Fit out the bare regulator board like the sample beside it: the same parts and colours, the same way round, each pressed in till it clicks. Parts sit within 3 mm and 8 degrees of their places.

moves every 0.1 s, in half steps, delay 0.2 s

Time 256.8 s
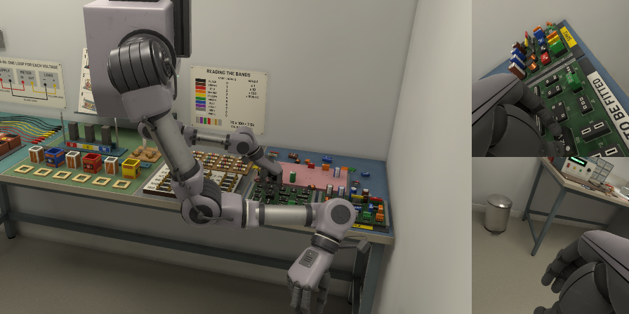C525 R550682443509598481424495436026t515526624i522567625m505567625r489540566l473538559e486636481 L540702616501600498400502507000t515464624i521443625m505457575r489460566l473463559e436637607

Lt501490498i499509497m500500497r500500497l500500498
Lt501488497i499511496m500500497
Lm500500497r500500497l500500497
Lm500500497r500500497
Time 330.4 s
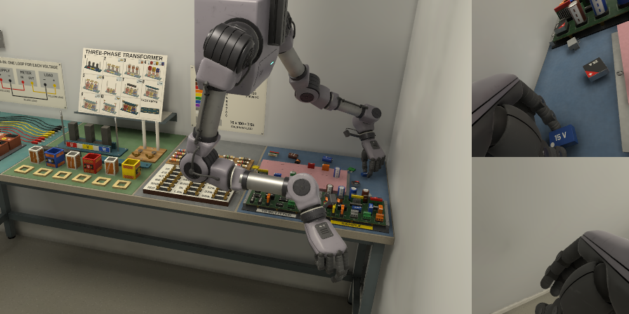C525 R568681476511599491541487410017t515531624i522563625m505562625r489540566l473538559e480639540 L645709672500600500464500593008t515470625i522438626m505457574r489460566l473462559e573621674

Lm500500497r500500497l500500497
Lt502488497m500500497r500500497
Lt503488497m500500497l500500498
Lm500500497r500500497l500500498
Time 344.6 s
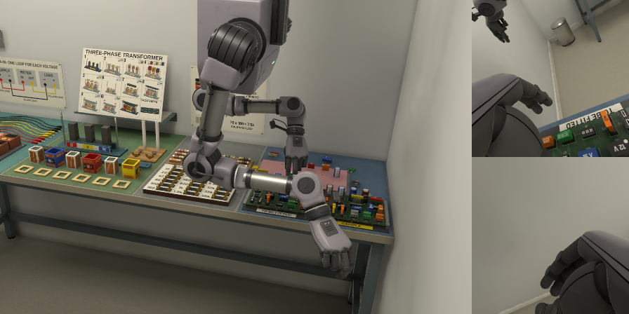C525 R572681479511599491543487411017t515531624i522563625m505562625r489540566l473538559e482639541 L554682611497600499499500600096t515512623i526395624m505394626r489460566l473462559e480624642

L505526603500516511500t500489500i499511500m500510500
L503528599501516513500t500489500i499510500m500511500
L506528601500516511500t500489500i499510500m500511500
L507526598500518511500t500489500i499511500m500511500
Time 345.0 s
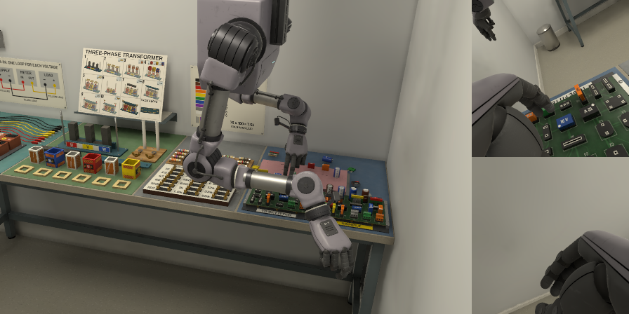C525 R572681480511599492544487411017t515531624i522563625m505562625r489540566l473538559e482639541 L555687630490600502510499599079t515499624i525408625m505402625r489460566l473462559e494616683

L505526594500518511500t500489500i499511500m500511500
L505516559501510506500t500489500i499511500m500511500
L502506523t500490500i499510500m500511500
Lt500492500i500504500m500511500
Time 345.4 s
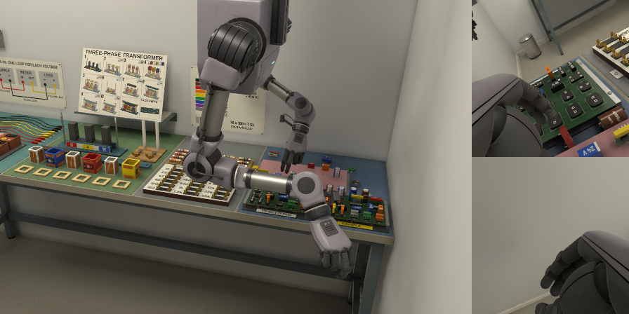C525 R572681479511599492543487411017t515531624i522563625m505562625r489540566l473538559e482639541 L556692651482598504523500597052t515485624i523422625m505416625r489460566l473462559e514602705

Lt500498500i500504500m500505500
Lt500498500m500505500
Lm500501500
L490506498t500501500
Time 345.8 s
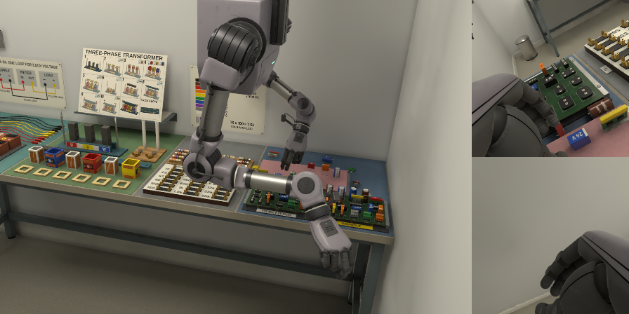C525 R572681479511599491543487411017t515531624i522563625m505562625r489540566l473538559e482639541 L556693654481598504524500597031t515476624i523430625m505429625r489460566l473462559e516601707

L472524495t500499500m500501500
L460538494t501491498i500504499m500505499r500500499l500500499
L469538494t500499500i500500501m500502500r500500501l500501500
L484530498i500499500
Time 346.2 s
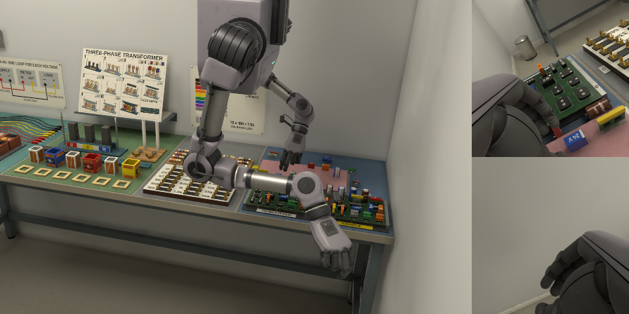C525 R572681480511599491543487411017t515531624i522563625m505562625r489540566l473538559e482639541 L554695654481598505524500597030t515476624i522432625m505430625r489460566l473462559e513603705

L496524502r500500501l500500501
L498516501
L499508498
hold
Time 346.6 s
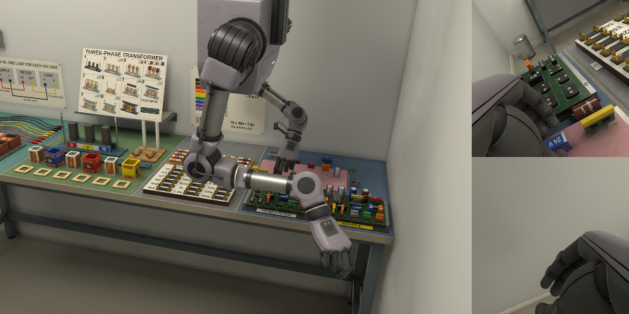C525 R572681479511599491543487411017t515531624i522563625m505562625r489540566l473538559e482639541 L549702653481598504524500597027t515474624i522432625m505433625r489460567l473463560e507609698

hold
Lt500497500i500502500m500502500
Lt500494500i500504500m500504500
Lm500505500
Lt500495500i500504500m500505500
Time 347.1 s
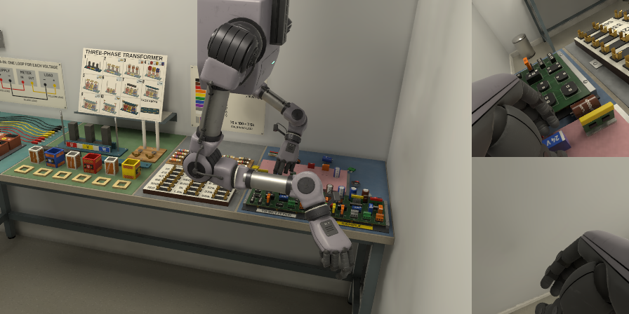C525 R572681479511599491543487411017t515531624i522563625m505562625r489540566l473538559e482639541 L549703653481598505524500597027t515474624i522432625m505433625r489460567l473462560e506610697

Lt500496500i500504500m500505500
Lt500496500i500504500m500505500
Lt500496500i500504500m500505500
Lt500501500i500504500m500501500
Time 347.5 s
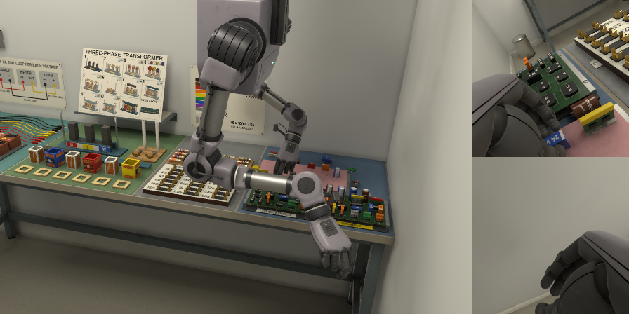C525 R572681479511599491543487411017t515531624i522563625m505562625r489540566l473538559e482639541 L549703653481598505524500597015t515467624i522437625m505439625r489460567l473462560e506610697

Li500504500m500499500
Lt500498499i500501500m500501499
Lt502483495i500505498m500508497r500500498l500500499
Lt504467486i499512495m500515493r500500497l500500497
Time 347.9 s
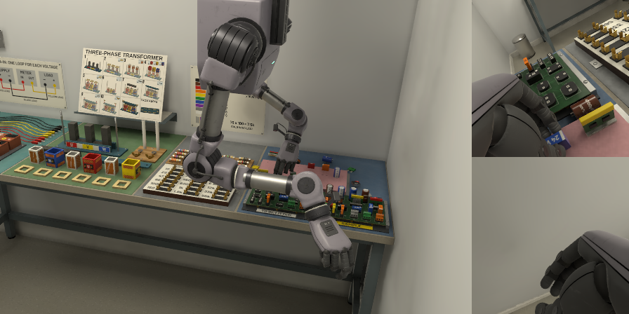C525 R572681479511599491543487411017t515531624i522563625m505562625r489540566l473538559e482639541 L549703653481598505524500597012t515468625i521441625m505441626r489460567l473462560e506610697

Lt506457476i498521490m500521488r500500497
Lr500500497l500500497
Lt506460477m500521488r500500497l500500498
Li498522490r500500497l500500498
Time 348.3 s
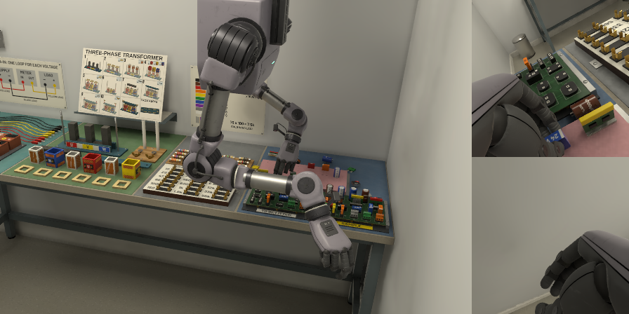C525 R572681479511599491543487411017t515531624i522563625m505562625r489540566l473538559e482639541 L549703653481598505524500597007t515464624i521442625m505442625r489460564l473462558e506610697

Lr500500497l500500498
hold
Lr500499497l500499498
hold
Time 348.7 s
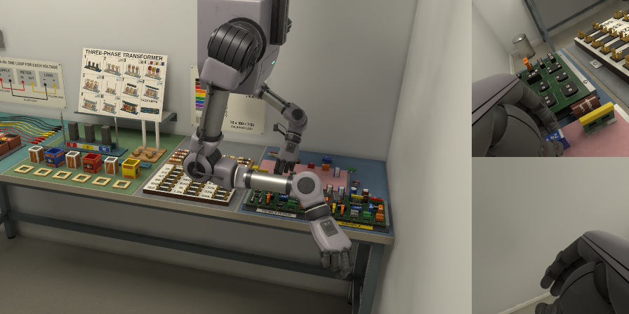C525 R572681479511599491543487411017t515531624i522563625m505562625r489540566l473538559e482639541 L549703653481598505524500597007t515463624i521442625m505442625r489460560l473462555e506610697

L501496502
L501494502r500499498l500499498
L501492502
L500492500
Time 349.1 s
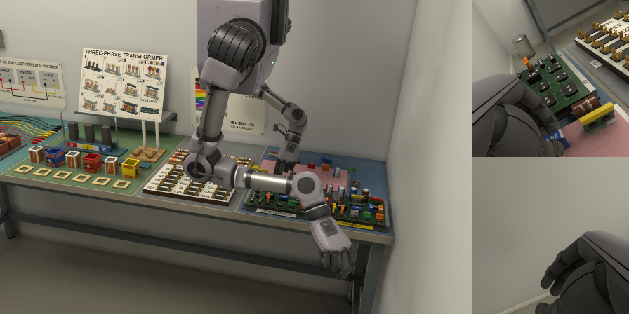C525 R572681479511599491543487411017t515531624i522563625m505562625r489540566l473538559e482639541 L549703653481598505524500597007t515463624i521442625m505442625r488459557l473462553e506609697

hold
hold
hold
L500484500
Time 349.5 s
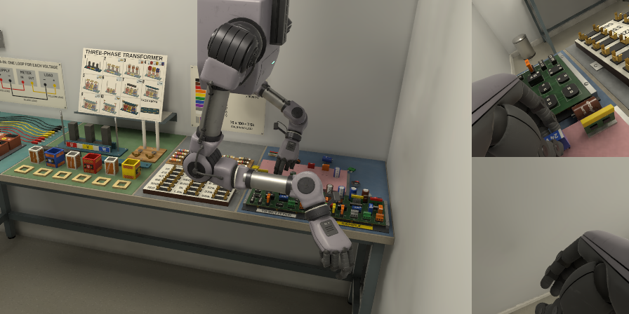C525 R572681479511599491543487411017t515531624i522563625m505562625r489540566l473538559e482639541 L549702653481598505524500597007t515463624i521442625m505442625r488458556l472461551e507608699

L500468500502498499500
L502462495504488500500
L503462488507478501500
L505468482509470500500
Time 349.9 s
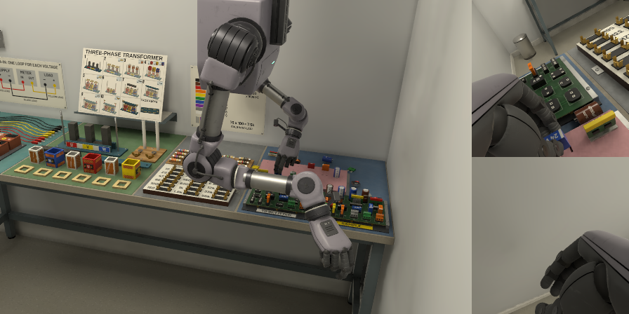C525 R572681479511599491543487411017t515531624i522563625m505562625r489540566l473538559e482639541 L549697653482598505522499597007t515463624i521442625m505442625r488458556l472461551e508604702

L507476481510466498500
L509478481510464498500
L511478480508466499500
L512480482505466498500
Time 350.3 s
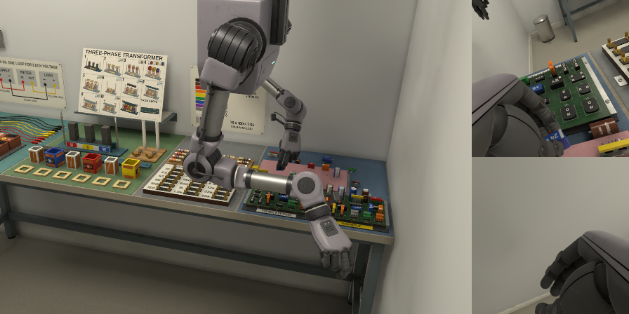C525 R572681479511599491544487411017t515531624i522563625m505562625r489540566l473538559e482639541 L551691649480598508500492600007t515463624i521442625m505442625r488458556l472461551e507597706

L512480482505464498500t507461478i498522489m500522487r500499500l500499499
L512480484504464498500
L514482483503466497500
L517482484503464497500
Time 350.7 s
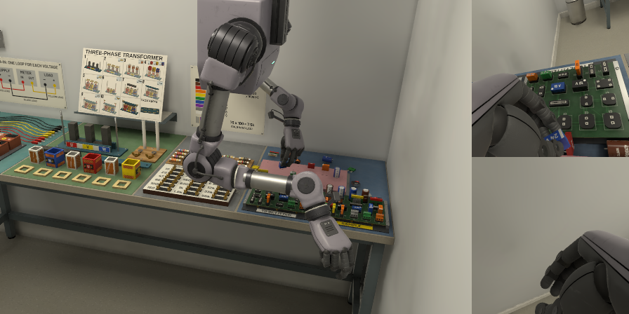C525 R572681479511599491543487411017t515531624i522563625m505562625r489540566l473538559e482639541 L553687646479598507477488596007t515463624i521442625m505442625r488458556l472460551e502595705

L517484484501464497500
L518484486500464496500
L518486486498466496500
L518488486498464495500
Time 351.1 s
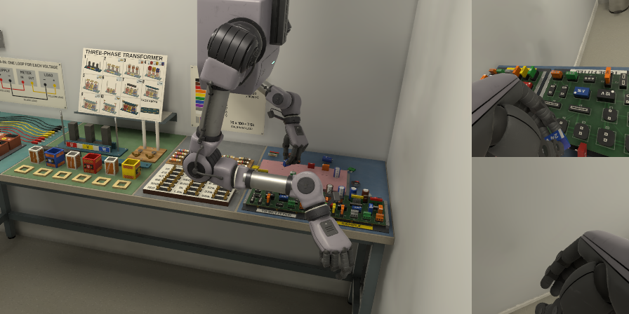C525 R572681479511599491543487411017t515531624i522563625m505562625r489540566l473538559e482639541 L557682642480598503449487585007t515463624i521442625m505442625r488457556l472460550e495596701

L518488487498464495500
L517490490496466495500
L520490491495466494500
L520490491495466494500
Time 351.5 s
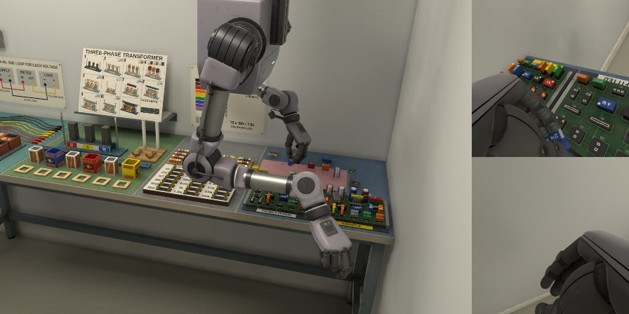C525 R572681479511599491543487411017t515531624i522563625m505562625r489540566l473538559e482639541 L561680638483599496428491569007t515463624i521442625m505442625r488457556l472460550e486599693

L520490491493466494500
L521490493490466493500
L522492495490466492500
L520490495490466492500
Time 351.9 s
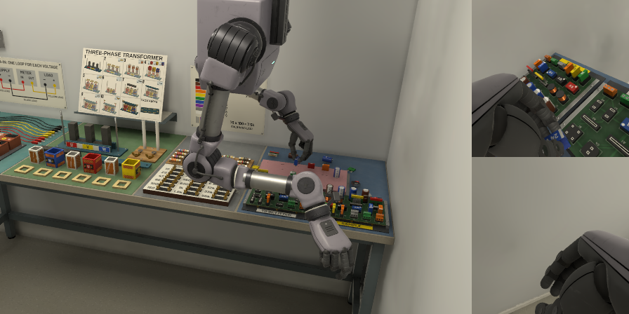C525 R572681479511599491543487411017t515531624i522563625m505562625r489540566l473538559e482639541 L565677636490599487412497548007t515463624i521442625m505442625r488457556l472460550e479602684

L520490495492468493500
L513494499496480495500
hold
L500500500499500498500
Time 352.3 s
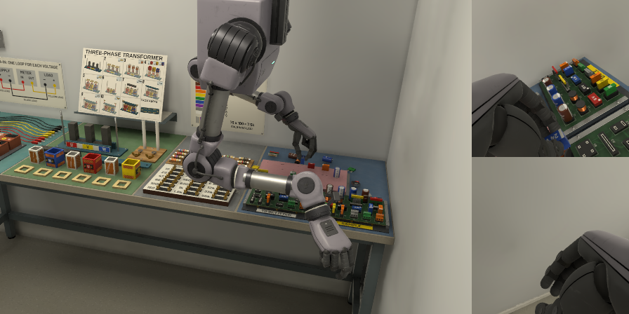C525 R572681479511599491543487411017t515531624i522563625m505562625r489540566l473538559e482639541 L570675635499598479404505526007t515463624i521442625m505442625r488457556l472460550e474604674

hold
hold
B500499500
B500491500
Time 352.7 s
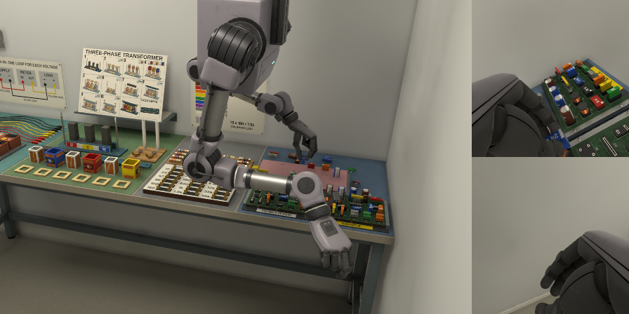C525 R572681479511599491543487411017t515531624i522563625m505562625r489540566l473538559e482639541 L570675635500598478403506525007t515463624i521442625m505442625r488457556l472460550e473605673

B500476500
B500460500
Lt506462479 B500452500
L499500498 B500450500
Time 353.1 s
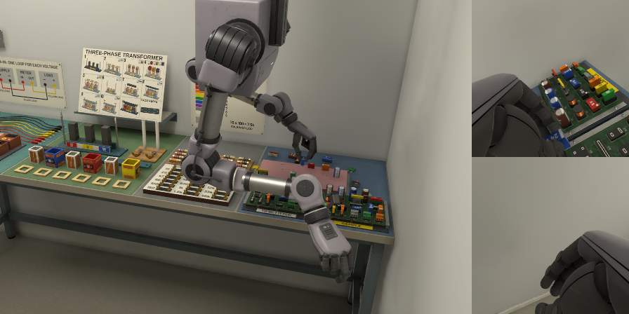C525 R570682474511599491543487411017t515531624i522563625m505562625r489540566l473538559e481639537 L568675629500598479403506525007t515463624i521442625m505442625r488457556l472460550e472605669

B500457500
B500470500
hold
hold
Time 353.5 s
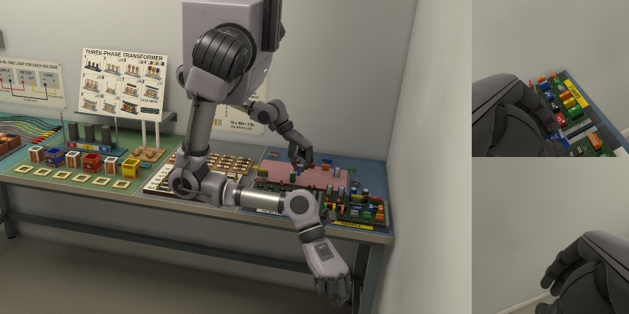C525 R564681454511599491544487411017t515531624i522563625m505562625r489540566l473538559e475639518 L562675609500598478403506525007t515463624i521442625m505443625r488457556l472460550e466605650

hold
hold
hold
hold
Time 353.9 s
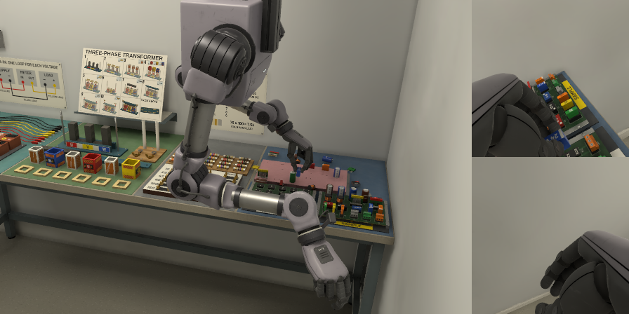C525 R564681453511599492543487411017t515531624i522563625m505562625r489540566l473538559e474639515 L562675609500598479403506525007t515463624i521442625m505443625r488457556l472460550e465605647

hold
L500546500
L502590499
L502594499
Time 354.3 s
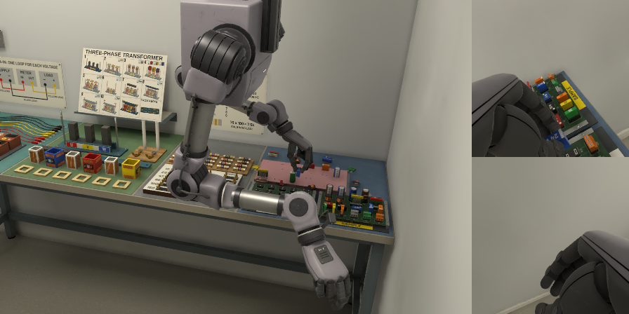C525 R564681453511599491543487411017t515531624i522563625m505562625r489540566l473538559e474639515 L562676609500598479403506525007t515463624i521442625m505443625r488457556l472460550e465605647

L500572500
L499538503
hold
L500500500
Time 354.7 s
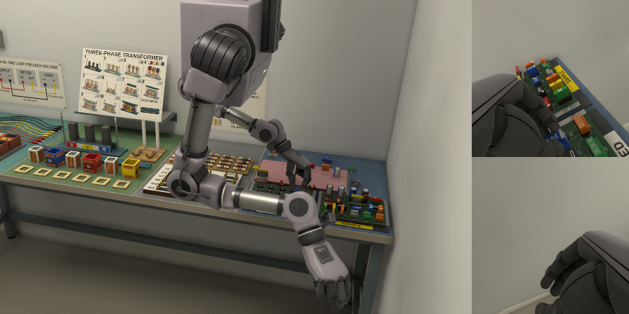C525 R564681453511599491543487411017t515531624i522563625m505562625r489540566l473538559e474639515 L562694608500598478403506525007t515463624i521442625m505443625r488457556l472460550e468612640

hold
L500502500
L502510499502502499500
L503518501502504499500
L503520501
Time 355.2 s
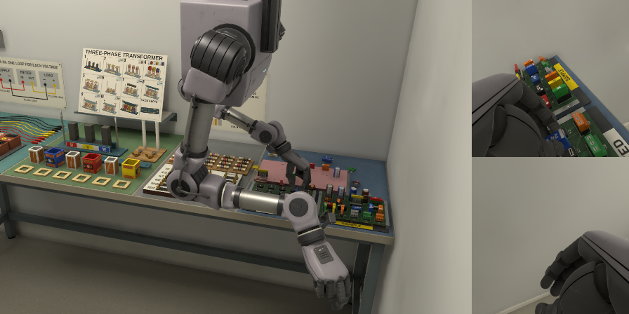C525 R564681453511599491543487411017t515531624i522563625m505562625r489540566l473538559e474639515 L562695608500598478403506525007t515463624i521442625m505443625r488457556l472460550e468613640

L501516502
L500508500
hold
hold
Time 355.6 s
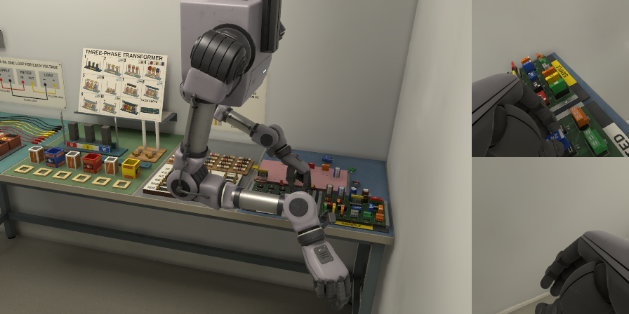C525 R564681453511599491543487411017t515531624i522563625m505562625r489540566l473538559e474639515 L563698609500598479404506527007t515463624i521442625m505443625r488457556l472460550e470615639

L500504500t506460478i498524488m500523486
L500508500t506459477m500524485
L498508501
L498510501
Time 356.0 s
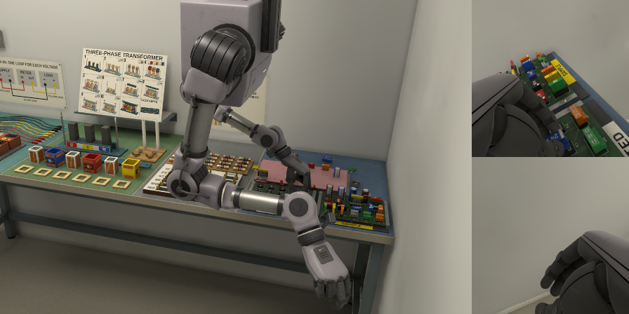C525 R564681453511599491543487411017t515531624i522563625m505562625r489540566l473538559e474639515 L563699609500598479404506527006t515464624i521442625m505443625r488457556l472460550e470615639

L496512500
L494514501
L494518501
L491522500
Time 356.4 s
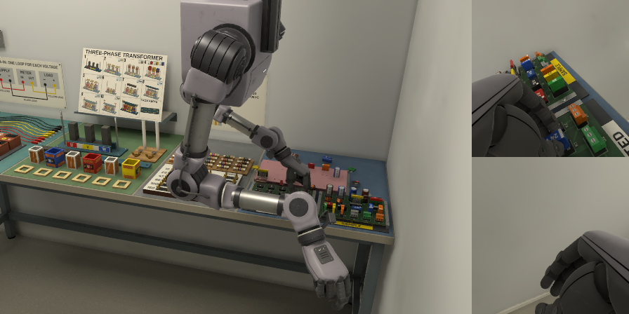C525 R564681453511599491543487411017t515531624i522563625m505562625r489540566l473538559e474639515 L563700608500598479404506527006t515463624i521442625m505443625r488457556l472460550e470615638

L491524500t507457473i498522489m500522487
L489528500
L489530500
L488528499
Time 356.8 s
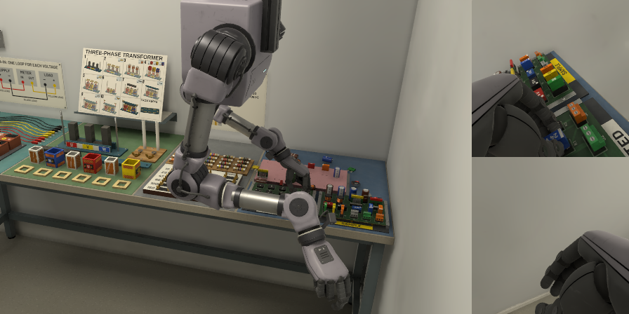C525 R564682453511599491543487411017t515531624i522563625m505562625r489540566l473538559e474639515 L563701609501598479404507527006t515463624i521442625m505443625r488457556l472460550e470615638

hold
hold
hold
L493520499
L496514500
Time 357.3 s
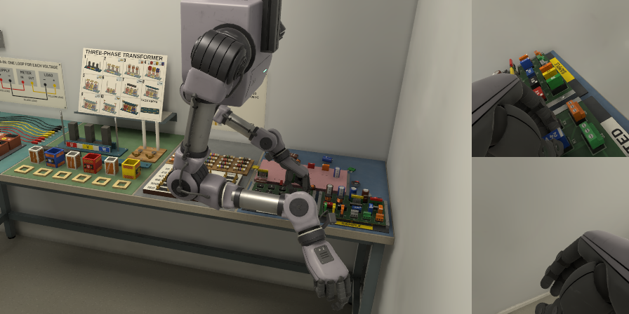C525 R564682453511599491543487411017t515531624i522563625m505562625r489540566l473538559e474639515 L562702609502598479404508527006t515463623i521441625m505442624r488457556l472460550e470616637

L500508500502500504500
L503502501t505466483i499518493m500517491
L503502501t501488496i500506498m500506498
Lt500500499i500499500m500500499
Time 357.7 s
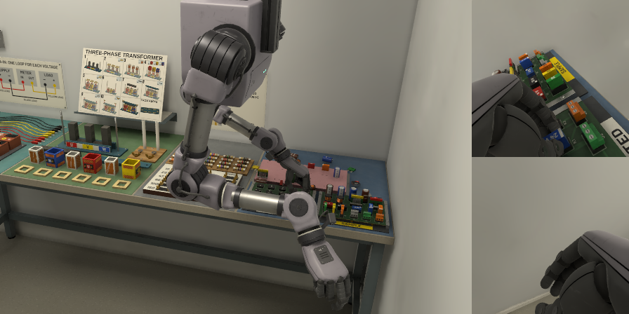C525 R564681453511599491543487411017t515531624i522563625m505562625r489540566l473538559e474639515 L563701609500598479404506527006t515463623i521441625m505442625r488457556l472460550e470616638

Lt500500499m500499500
L500502500i500499500
Lt500499500i500499500m500499500
Lt500501500i500497500m500497500
